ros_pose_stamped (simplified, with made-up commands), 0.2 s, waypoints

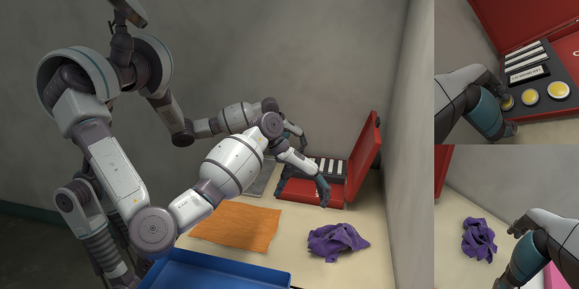R 695 -15 207, 0 0 -100, 100 0 0, 119, tips 21 -14 152, 30 130 154, 6 130 155. L 579 650 70, 1 0 -100, -95 -31 -1, 45, tips 21 -26 153, 30 -93 155, 6 -90 154. Base. Camera 786 -1063 802, -30 87 -38, 94 33 0
right_pose: {position: {x: 0.6950, y: -0.0150, z: 0.2075}, orientation: {x: -0.707, y: -0.707, z: 0.000, w: 0.000}}
right_gripper: {position: 0.1190}
right_thumb: {thumb_x: 0.0213, thumb_y: -0.0135, thumb_z: 0.1519}
right_index: {index_x: 0.0300, index_y: 0.1296, index_z: 0.1536}
right_middle: {middle_x: 0.0057, middle_y: 0.1302, middle_z: 0.1545}
left_pose: {position: {x: 0.5792, y: 0.6499, z: 0.0704}, orientation: {x: -0.810, y: 0.587, z: -0.004, w: 0.002}}
left_gripper: {position: 0.0451}
left_thumb: {thumb_x: 0.0213, thumb_y: -0.0260, thumb_z: 0.1532}
left_index: {index_x: 0.0299, index_y: -0.0929, index_z: 0.1549}
left_middle: {middle_x: 0.0062, middle_y: -0.0901, middle_z: 0.1542}
base: {forward: 0.0000, left: 0.0000, turn_left: 0.000}

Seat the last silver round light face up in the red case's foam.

right_pose: {position: {x: 0.6947, y: -0.0153, z: 0.2076}, orientation: {x: -0.707, y: -0.707, z: 0.000, w: 0.000}}
left_pose: {position: {x: 0.5768, y: 0.6458, z: 0.0866}, orientation: {x: -0.808, y: 0.589, z: -0.003, w: 0.001}}
left_gripper: {position: 0.0445}
left_thumb: {thumb_x: 0.0207, thumb_y: -0.0262, thumb_z: 0.1532}
left_index: {index_x: 0.0299, index_y: -0.0908, index_z: 0.1549}
left_middle: {middle_x: 0.0062, middle_y: -0.0895, middle_z: 0.1542}
